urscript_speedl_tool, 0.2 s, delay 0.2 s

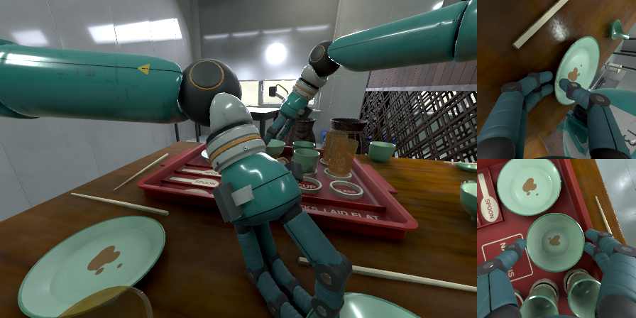R 95 137 520, -43 87 26, 50 -1 86, 91, tips 0 -57 145, 12 52 146, -12 50 147. L 65 183 103, 42 76 -50, 49 -65 -58, 9, tips 0 13 145, 12 -14 146, -12 -12 147. Base. Head 0 21. Camera 956, 0 35 94, 100 0 0

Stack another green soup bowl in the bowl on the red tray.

speedl(in_tool([-0.071, 0.030, -0.192, -0.18, -0.10, 0.31]), a=5) # right
rq_move(48) # right
set_thumb([0.000, 0.012, 0.000]) # right
set_index([0.000, 0.000, 0.000]) # right
set_middle([0.000, -0.012, 0.003]) # right
speedl(in_tool([0.000, -0.004, 0.006, 0.00, 0.00, 0.00]), a=5) # left
rq_move(255) # left
set_thumb([0.000, 0.018, 0.001]) # left
set_index([0.000, 0.011, 0.000]) # left
set_middle([0.000, 0.009, 0.000]) # left
set_base([0.000, 0.000, 0.00])
set_head([0.00, 0.00])
